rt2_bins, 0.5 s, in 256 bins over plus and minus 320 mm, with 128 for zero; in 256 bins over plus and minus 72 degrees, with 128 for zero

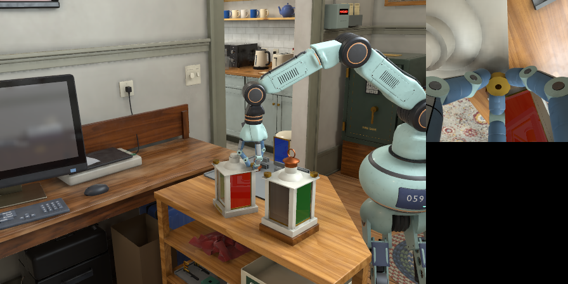R 112 -601 187, 0 0 -100, 17 99 0, 18, tips 0 -16 146, 15 9 146, -15 9 146. Base. Camera 1470 -620 693, -95 -9 -30, -8 100 -3

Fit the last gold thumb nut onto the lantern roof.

0 128 128 127 128 128 87 249 128 127 128 129 128 129 127 129 129 128 128 128
